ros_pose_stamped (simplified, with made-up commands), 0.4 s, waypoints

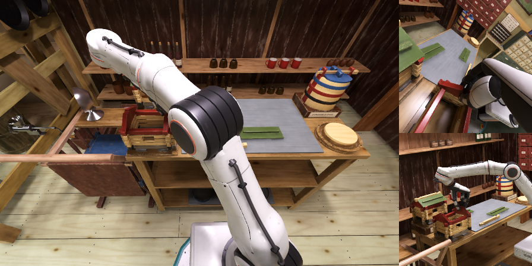R 544 286 186, 0 -2 -100, -1 -100 2, 13, tips 21 50 177, 33 85 178, 9 85 177, -14 61 79, -31 59 72. Base. Camera 20 157 634, 67 -1 -74, -1 -100 0
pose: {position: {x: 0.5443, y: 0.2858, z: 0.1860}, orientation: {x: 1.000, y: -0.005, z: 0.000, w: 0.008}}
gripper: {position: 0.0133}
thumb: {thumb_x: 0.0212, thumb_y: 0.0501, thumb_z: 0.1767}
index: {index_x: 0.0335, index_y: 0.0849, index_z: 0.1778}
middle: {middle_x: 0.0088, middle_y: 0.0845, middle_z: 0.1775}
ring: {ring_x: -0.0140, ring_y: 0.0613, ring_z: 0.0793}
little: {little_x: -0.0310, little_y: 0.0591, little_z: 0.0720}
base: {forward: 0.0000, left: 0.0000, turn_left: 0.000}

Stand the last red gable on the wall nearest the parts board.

pose: {position: {x: 0.5443, y: 0.2860, z: 0.1836}, orientation: {x: 1.000, y: -0.005, z: -0.003, w: 0.008}}
gripper: {position: 0.0195}
thumb: {thumb_x: 0.0210, thumb_y: 0.0465, thumb_z: 0.1769}
index: {index_x: 0.0336, index_y: 0.0875, index_z: 0.1777}
middle: {middle_x: 0.0087, middle_y: 0.0871, middle_z: 0.1776}
ring: {ring_x: -0.0143, ring_y: 0.0609, ring_z: 0.0793}
little: {little_x: -0.0305, little_y: 0.0591, little_z: 0.0720}
base: {forward: -0.0001, left: 0.0002, turn_left: 0.000}
